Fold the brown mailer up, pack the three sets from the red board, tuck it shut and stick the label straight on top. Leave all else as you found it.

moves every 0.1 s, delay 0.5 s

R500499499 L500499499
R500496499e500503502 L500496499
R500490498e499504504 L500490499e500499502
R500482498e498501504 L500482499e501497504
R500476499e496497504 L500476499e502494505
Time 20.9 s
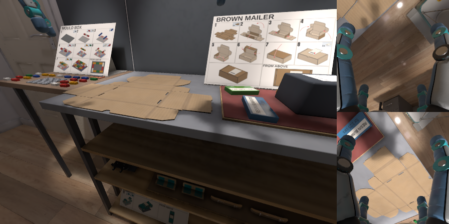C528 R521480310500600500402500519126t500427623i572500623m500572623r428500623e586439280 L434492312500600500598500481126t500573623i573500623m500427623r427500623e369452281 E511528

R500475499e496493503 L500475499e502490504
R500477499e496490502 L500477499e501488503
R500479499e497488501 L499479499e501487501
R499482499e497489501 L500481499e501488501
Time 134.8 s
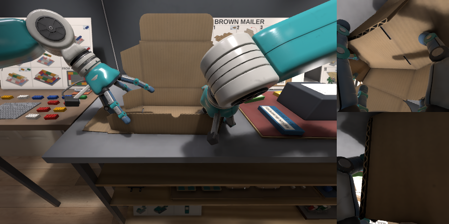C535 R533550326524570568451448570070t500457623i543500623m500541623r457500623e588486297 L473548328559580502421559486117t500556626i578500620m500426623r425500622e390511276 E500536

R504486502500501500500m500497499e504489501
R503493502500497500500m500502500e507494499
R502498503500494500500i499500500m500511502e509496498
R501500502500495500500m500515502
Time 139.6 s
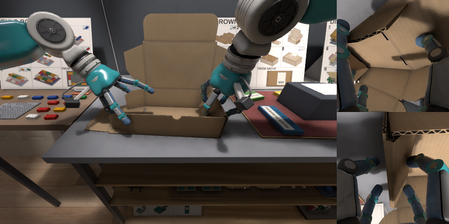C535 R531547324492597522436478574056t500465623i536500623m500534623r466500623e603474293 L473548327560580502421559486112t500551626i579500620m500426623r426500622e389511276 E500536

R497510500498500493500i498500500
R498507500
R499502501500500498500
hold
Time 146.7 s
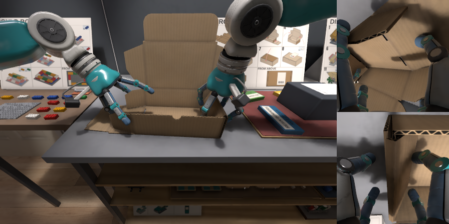C535 R532550324500598521434484573075t500458623i545500623m500546622r458500623e598474295 L473549328559581502420559486111t500550626i578500621m500426623r426500622e390511276 E500536

R505495498515509497500i495500500
R505496497513512497500e487508504
R505497496512514497500i494500500e485509505
R505497496512514497500i493500500e483510505
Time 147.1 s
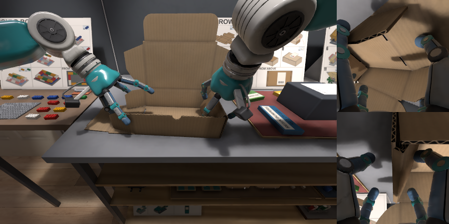C535 R534546324504588547435467569072t500458623i547500623m500544623r457500623e600473294 L473549328559581502420559486111t500550626i578500621m500426623r426500622e390511276 E500536

R504498497509511497500i492500500
R502498500505506498500
Ri491500500
Ri490500499
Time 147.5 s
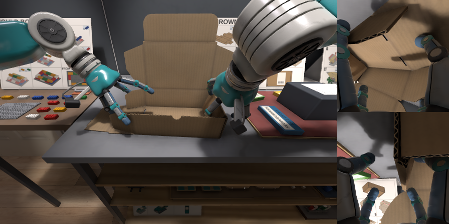C535 R537544323517577562446455571072t500458623i547500623m500543623r457500623e595476296 L473549328559581502420559486111t500550626i578500621m500426623r426500622e390511276 E500536

Ri489500499
hold
Ri489500499
R501501502i489500499
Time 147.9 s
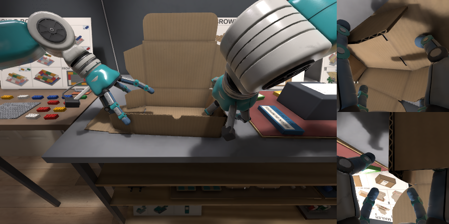C535 R538543322525570567452449572072t500458623i546500623m500543623r457500623e591479297 L473549328559581502420559486111t500550626i578500621m500426623r426500622e390511276 E500536

R501504502i489500499
R501506502i489500499
R501506502499499499500i489500499
R502507502
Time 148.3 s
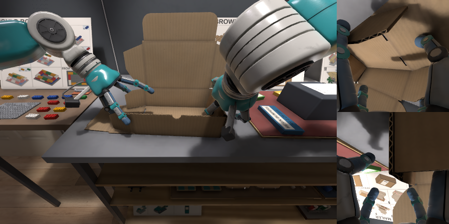C535 R538543322525570567452449572072t500458623i545500623m500543623r457500623e591479297 L473549328559581502420559486111t500550626i578500621m500426623r426500622e390511276 E500536

R502509502499499500500
R501509502i493500500
Rm500497501
hold
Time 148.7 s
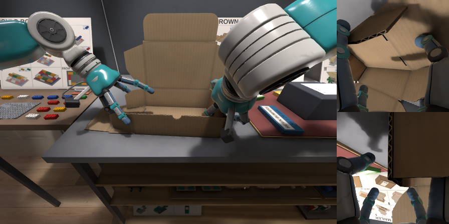C535 R538545322525570567452449571072t500458623i542500623m500544623r457500623e591480297 L473549328559581502420559486111t500550626i578500621m500426623r426500622e390511276 E500536

Ri495500501m500496501
hold
Rm500495501
Ri496500500
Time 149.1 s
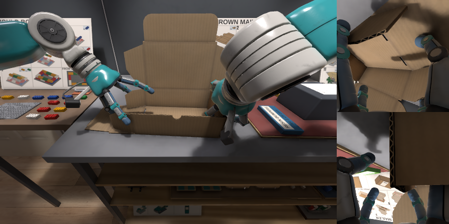C535 R538545322523569568453447570074t500458623i540500623m500545623r457500623e592481297 L473549328559581502420559486111t500550626i578500621m500426623r426500622e390511276 E500536

R501509503m500494501
R501512503i497500500
R501514502
Ri498500500m500493502
Rm500492502
R501512503i499500500m500491502
Rm500490502
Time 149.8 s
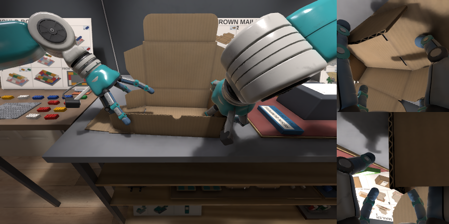C535 R538546323523569569453446570074t500458623i541500623m500545622r457500623e592481297 L473549328559581502420559486111t500550626i578500621m500426623r426500622e390511276 E500536

hold
Ri499500499m500489501
R501514503i500500499m500488501
R501516503
R501517503m500487501
R501517503m500486501
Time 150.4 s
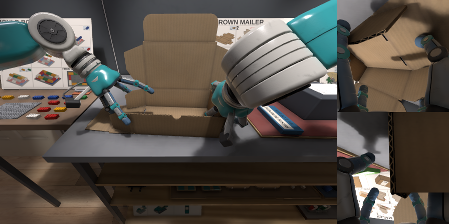C535 R538546323523568570453445569075t500458623i541500623m500546623r457500623e592482297 L473549328559580502420559486111t500550626i578500621m500426623r426500622e390511276 E500536

Ri500500501m500484502
R501516503492499496500
Ri500500501m500482502
Rm500481501
Rm500480501
